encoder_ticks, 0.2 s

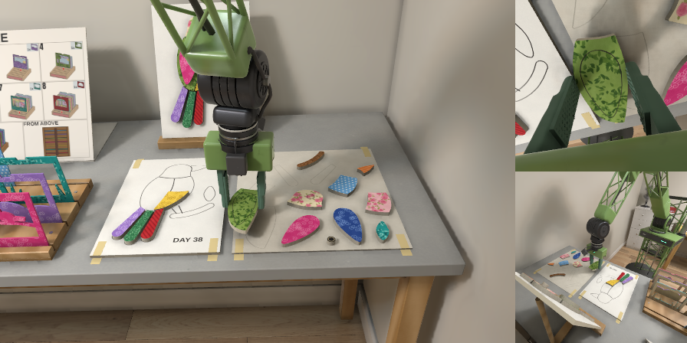R joints -2 49 97 0 34 -12, 906 33 28, 0 0 -100, 25 -97 0, 54. Torso joints 628. Camera 358 -220 503, 77 31 -56, 35 -94 -4
2023,2604,3152,2050,2437,1910,54,628

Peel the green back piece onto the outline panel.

1986,2602,3137,2050,2454,1946,48,628
